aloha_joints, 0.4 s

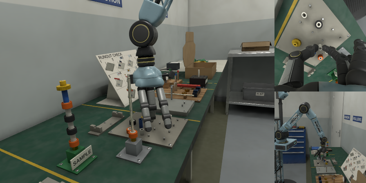R joints 15 40 26 120 -28 30 -116, 598 70 822, -6 4 -100, -83 55 8, 9, tips 0 -17 176, 30 111 168, 0 15 177, -30 110 169. Torso joints 492. Camera 184 495 1079, 72 -64 -27, -68 -73 -7
[0.264, 0.700, 0.446, 2.086, -0.484, 0.516, -2.026, 0.06, 0.000, -0.017, 0.176, 0.030, 0.111, 0.168, 0.000, 0.015, 0.177, -0.030, 0.110, 0.169, 0.492]

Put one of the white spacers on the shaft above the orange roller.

[0.363, 0.531, 0.639, 2.087, -0.396, 0.720, -2.198, 0.00, 0.000, -0.009, 0.173, 0.030, 0.102, 0.173, 0.000, 0.004, 0.173, -0.030, 0.100, 0.175, 0.492]
